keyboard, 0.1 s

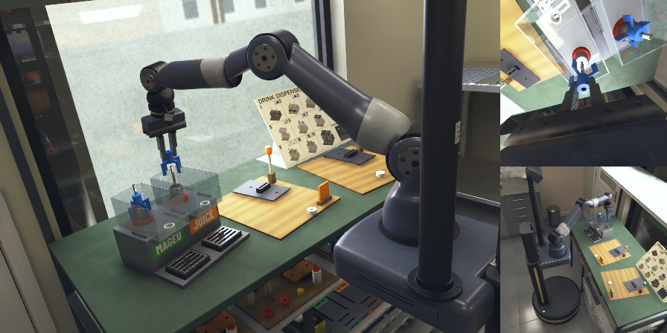R -284 358 1090, -11 98 14, -79 0 -61, 22. Base. Camera 620, -5 37 93, 99 13 0

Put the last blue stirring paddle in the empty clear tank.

> f2 j1 x21
